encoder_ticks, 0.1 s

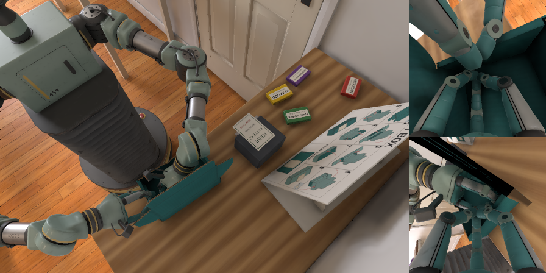R joints 81 31 -74 80 -81 65 -63, 598 -3 77, 9 83 -56, -6 -55 -83, 0, tips 0 -10 146, 6 2 144, -7 2 144. L joints 85 25 -83 69 -87 72 -160, 627 18 16, 9 -66 -75, -100 -7 -6, 0, tips 0 5 145, 7 -2 147, -2 -5 145. Torso joints 204. Base. Camera 854 58 804, -37 23 -90, 65 76 -7
2973,2399,1204,2959,1132,2788,1335,0,0,-10,146,6,2,144,-7,2,144,3017,2335,1100,2838,1055,2864,225,0,0,5,145,7,-2,147,-2,-5,145,204,0,0,2048

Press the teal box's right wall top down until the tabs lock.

2974,2353,1201,2897,1137,2801,1299,0,0,-7,145,4,4,144,-4,6,144,3015,2342,1098,2806,1058,2875,198,0,0,1,143,-2,0,142,1,-1,143,204,0,0,2048
